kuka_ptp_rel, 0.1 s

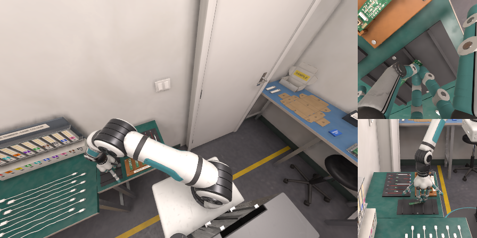R joints -49 62 80 1 37 -41, 457 465 837, 0 0 -100, 0 100 0, 0, tips 0 -7 146, 107 -35 134, 6 5 150, -7 7 146, -107 -35 134. Torso joints 790. Base. Camera 12 160 1731, 58 -26 -77, -40 -92 0

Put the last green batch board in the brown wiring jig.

PTP_REL {A1 0.29, A2 0.28, A3 -0.90, A4 0.00, A5 0.65, A6 -2.23}
GRIP(27.7)
SET_thumb({thumb_x 0.0, thumb_y -2.5, thumb_z -0.1})
SET_middle({middle_x 1.9, middle_y 3.0, middle_z -0.9})
SET_ring({ring_x -1.3, ring_y 1.5, ring_z 0.3})
